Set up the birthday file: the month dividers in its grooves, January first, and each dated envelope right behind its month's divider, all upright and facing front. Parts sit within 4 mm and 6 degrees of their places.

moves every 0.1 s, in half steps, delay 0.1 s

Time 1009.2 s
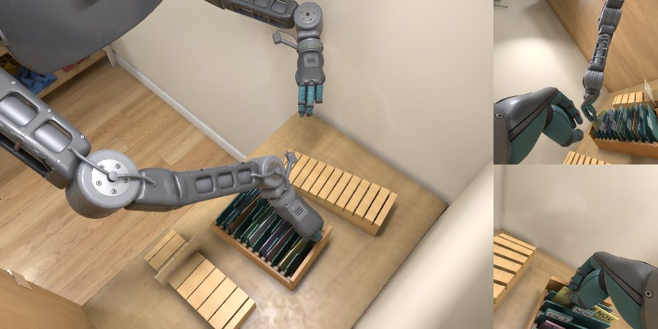C559 R525731339512599497568489427000t515539623i524551625m505553624r490543556e432637330 L525691405500587450499550587008t515465624i524442625m506442625r490460566e450650490

R502518502e499516530
R500506498
hold
hold
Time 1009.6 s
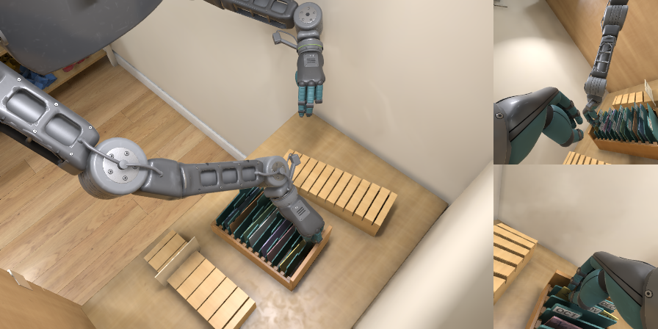C559 R525735340511599494567488427000t515539623i524551625m505553624r490543556e432639334 L524691405500587450499550587008t515465624i524442625m506442625r490460566e450650490

hold
hold
R500500500
R500500500500498500500e494506501
Re490508500
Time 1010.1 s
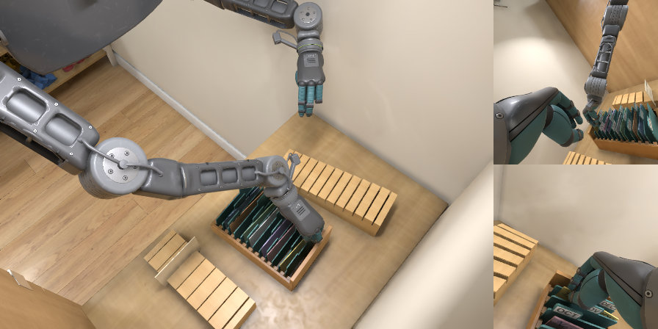C559 R525735340511599494567488427000t515539623i524551625m505553624r490543556e431639334 L525691405500587450499550587008t515465624i524442625m506442625r490460566e450650490

R498502500500498500500t501507498i498496499
Rt500502499i499499499m500499499
R500500500t500499500i500501500m500501500
Rt500497500i501503500m500503500
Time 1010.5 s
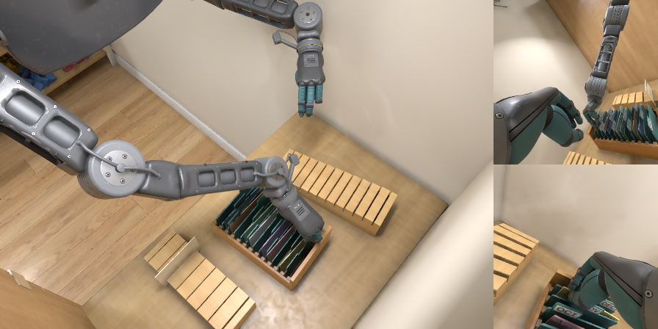C559 R525735340511599494568488428000t515538624i524552625m505553624r490543556e431640334 L524691405500587450499550587008t515465624i524442625m506442625r490460566e450650490

hold
hold
Rt500501500i500504500m500502500r500499503
Rt500500501m500502501r500498506
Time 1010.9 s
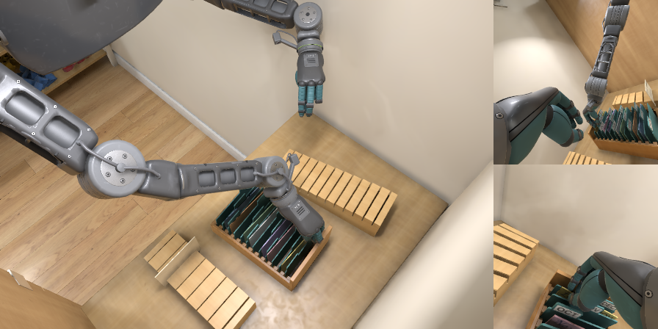C559 R525735340511599494568488428004t515536624i525555625m505556624r490543556e431640334 L524691405500587450499550587008t515465624i524442625m506442625r490460566e450650490

Ri499503500m501502501r500497507
Rt500499500r500498506
Rt500499500r500499504
R498496500t500498500i500501500m500501500
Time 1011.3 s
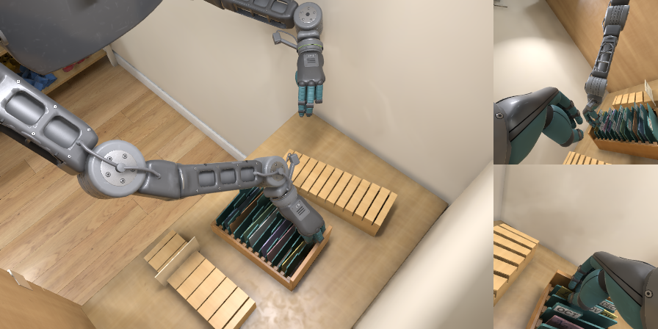C559 R525735340511599494568488428006t515536624i524558625m506558625r490540564e431640334 L524691405500587450499550587008t515465624i524442625m506442625r490460566e450650490

R498472500e481506479
R490448498e463514462
R459448492r500500501e438522444
R425462485
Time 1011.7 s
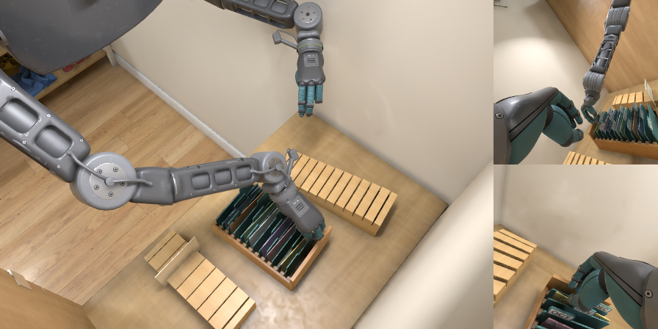C559 R522727340511599494568488428009t515535624i524559625m506559625r490540565e423643327 L525690405500587450499550587008t515465624i524442625m506442625r490460566e450650490

R404474481
R401476483
R401478485e419496437
R407480484e428492444
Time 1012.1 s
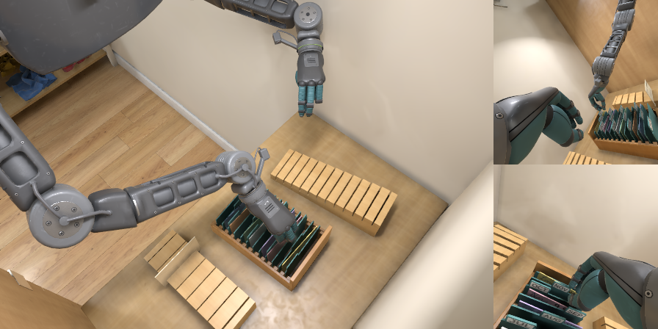C559 R502721336511599494568488428009t515535624i524559625m506559625r490540566e406644312 L524691405500587450499550587008t515465624i524442625m506442625r490460566e450650490

R441488489
hold
hold
hold
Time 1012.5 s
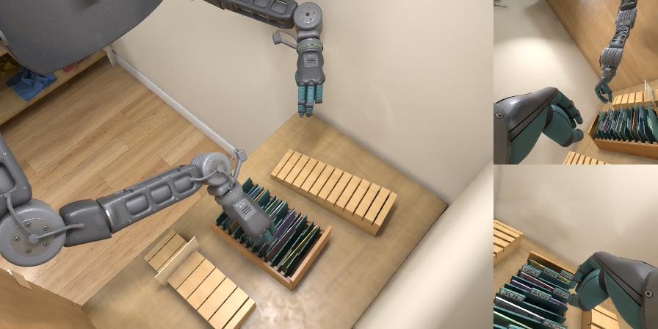C559 R494720335511599494568488428009t515535624i524559625m506559625r490540566e400643308 L525691405500587450499550587008t515465624i524442625m506442625r490460566e450650490

hold
R500500502
R500500510502498500500
R499500520506496499500e488512510
R497500530508496499500e481520519
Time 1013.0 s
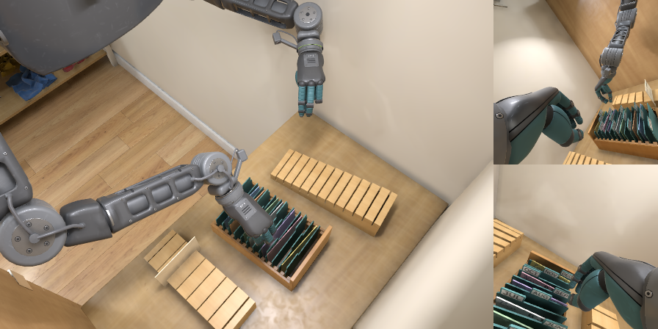C559 R494720336511599495569489428009t515535624i524559625m506559625r490540566e399644309 L524691405500587450499550587008t515465624i524442625m506442625r490460566e450650490

R494502538510494500500e474526524
R498500542512492498500e471528528
R495500544514492498500e465532533
R491498543517494496500e458534538
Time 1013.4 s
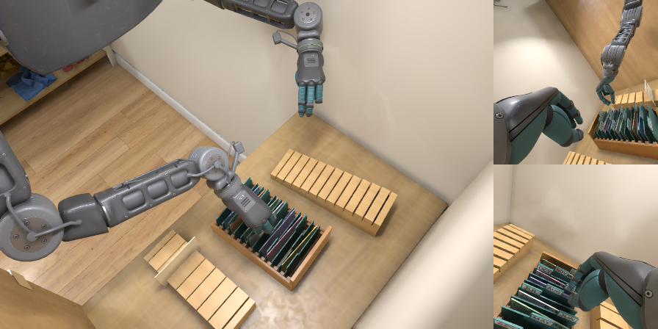C559 R494720344512599504572494431009t515535624i524559625m506559625r490540566e393650314 L524691405500587450499550587008t515465624i524442625m506442625r490460566e450650490

R490496541517494496500e451534545
R485494530515494496500e444534550
R483494522511494494500e439532553
R476498511509496493500e435528557
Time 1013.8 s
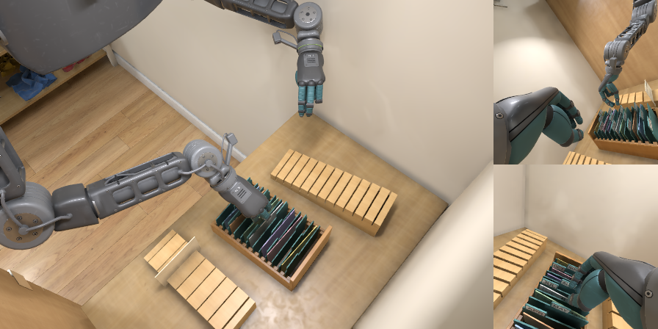C559 R491719352514598516575500433009t515535624i524559625m506559625r490540566e382657324 L525691405500587450499550587008t515465624i524442625m506442625r490460566e450650490

R470500499507498495500e430522560
R461504488505500495500e428518564
R453508475501502496500e425512566
R443512465496502497500e423506565
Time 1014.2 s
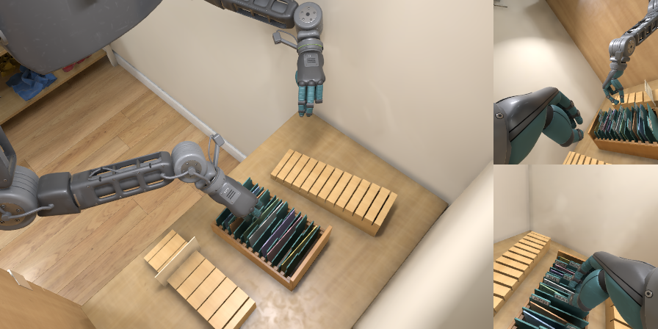C559 R485719352517596520576500434009t515535624i524559625m506559625r490540566e367661337 L525691405500587450499550587008t515465624i524442625m506442625r490460566e450650490

R436516458494502499500e426500564
R424520454490502502500e426494562
R418520451487504504500e430488560
R414520451487504506500e435482557
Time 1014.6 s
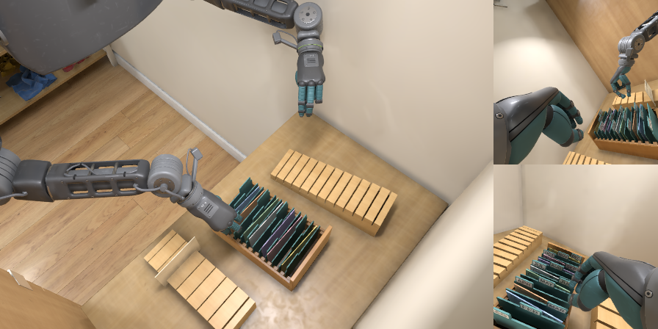C559 R471722343517597515575497433009t515535624i524559625m506559625r490540566e352660350 L525691405500587450499550587008t515465624i524442625m506442625r490460566e450650490

R412520450487502508500e440480552
R414516453484500510500e446478546
R417514459484500510500e451476541
R426512465486500510500e460476536
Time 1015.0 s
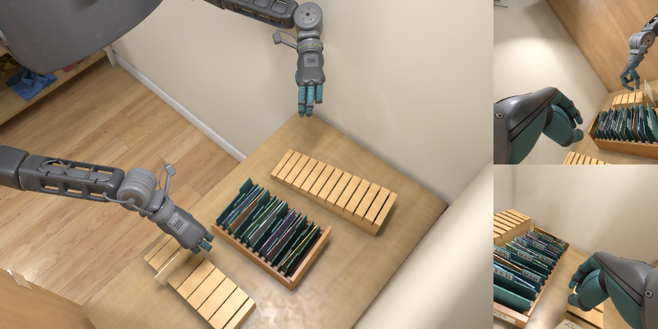C559 R453726332512599505574495433009t515535624i524559625m506559625r490540566e340655359 L524691405500587450499550587008t515465624i524442625m506442625r490460566e450650490

R436510470489500508500e467480529
R447506476491500509500e474484522
R460504482493500507500e479488517
R475502488495500503500e488492510
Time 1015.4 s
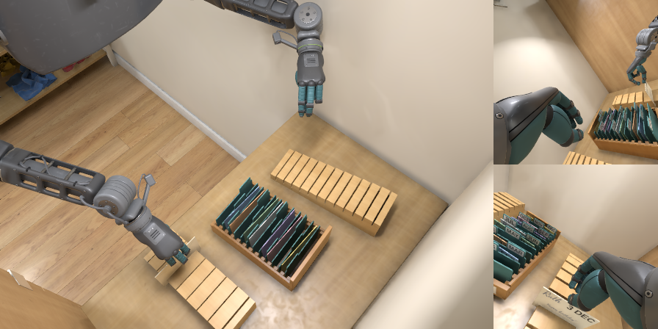C559 R439728326506600498575494434009t515535624i524559625m506559625r490540566e334651364 L524691405500587450499550587008t515465624i524442625m506442625r490460566e450650490

R488500496498500502500
hold
hold
R502516502
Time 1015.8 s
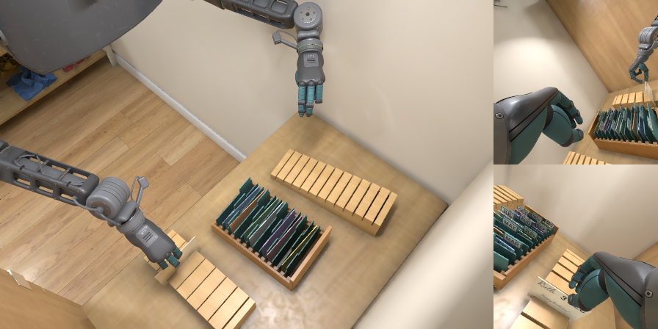C559 R437728325504600496575494434009t515535624i524559625m506559625r490540566e333651364 L525691405500587450499550587008t515465624i524442625m506442625r490460566e450650490

R502530502
R502530502
R500520500t500505500i500495500m500495500
R500512500
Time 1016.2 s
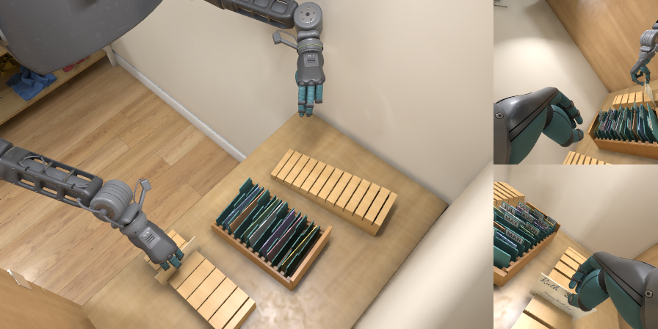C559 R437733325504600496575494434009t515535624i524559625m506559625r490540566e336652365 L524691405500587450499550587008t515465624i524442625m506442625r490460566e450650490

R500506500i500495500m500495500
Rt500505500i500495500m500495500
Rt500501500i500499500m500499500
Rt501506498i499498499m500498499r500500499
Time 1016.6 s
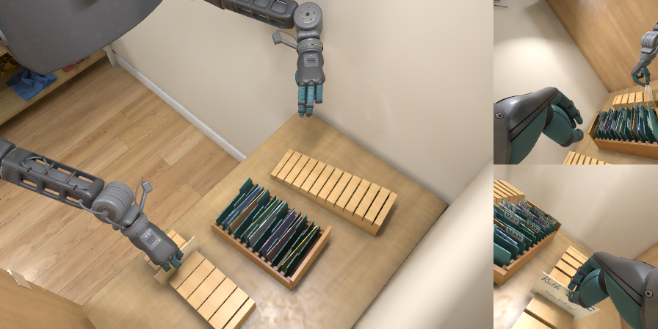C559 R437734325505600496575494434000t515539625i524553626m506553626r490540566e336652366 L524691405500587450499550587008t515465624i524442625m506442625r490460566e450650490

Rt501510496i498497498m500497497r500500497
Rt501511496i499496498m499495497
Rt501511496i499494498m499494497r500500497
R500488500r500500497
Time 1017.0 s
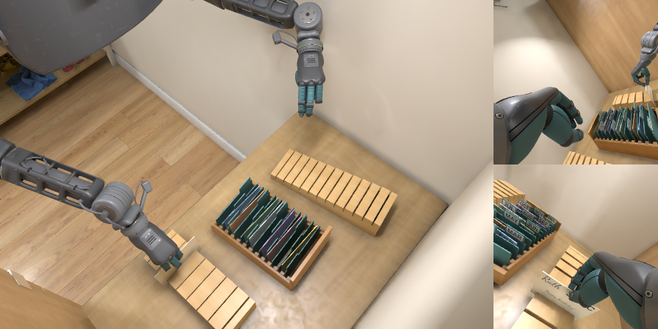C559 R437734325504600496575494434000t515541624i523554625m506554625r490540563e336652366 L524691405500587450499550587008t515465624i524442625m506442625r490460566e450650490

R500464500
R508438499r500500497
R526420500
R550418502r500501497
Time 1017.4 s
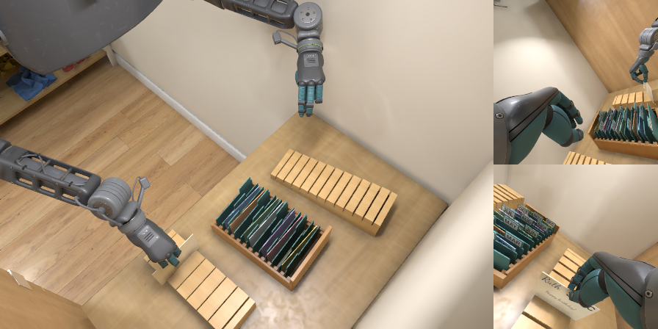C559 R438725325504600496575494434000t515541624i524553625m506553625r490540560e334651365 L524691405500587450499550587008t515465624i524442625m506442625r490460566e450650490

R577426502502500498500
R595438502
R605448502505498497500r500501498
R607458502507498495500e592538480
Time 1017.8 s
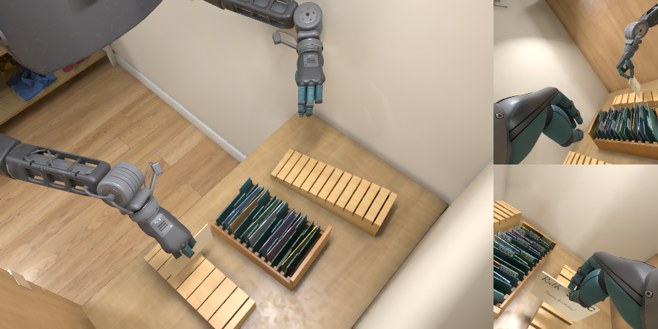C559 R452712325505600497575494434000t515541624i524553625m506553625r490541558e343656364 L524691405500587450499550587008t515465624i524442625m506442625r490460566e450650490

R609466500507498493500e593530461
R613470501505498493500r500501499e591522433
R613474501505498495500e593514423
R611478501507498495500e595506421
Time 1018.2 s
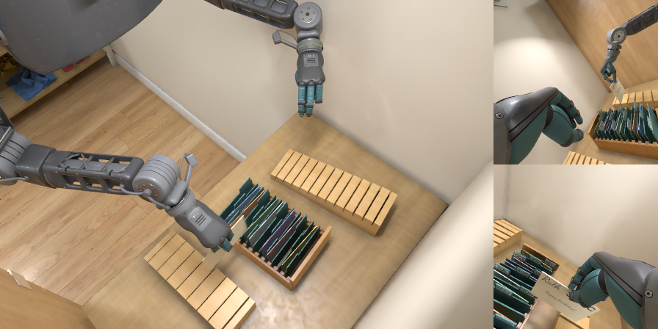C559 R478703326510600502575494435000t515541624i524553625m506553625r490542556e367663351 L524691405500587450499550587008t515465624i524442625m506442625r490460566e450650490

R613482503507498493500e597496420
R613488501507500493500e599484418
R613494499507500493500e602474427
R605500500e595476458
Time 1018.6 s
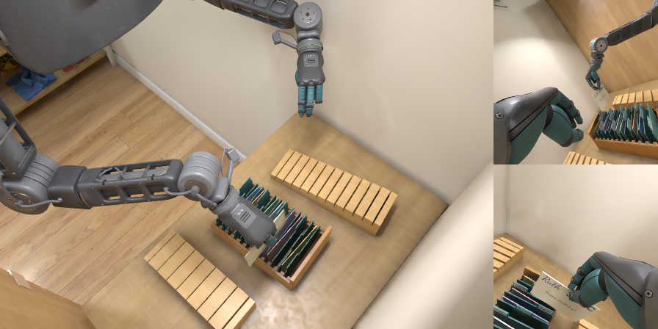C559 R501701327513599506576494435000t515541624i524553625m506553625r490543556e388660336 L524691405500587450499550587008t515465624i524442625m506442625r490460566e450650490

R591510502503498496500
R566518504
R540520502
R518516499
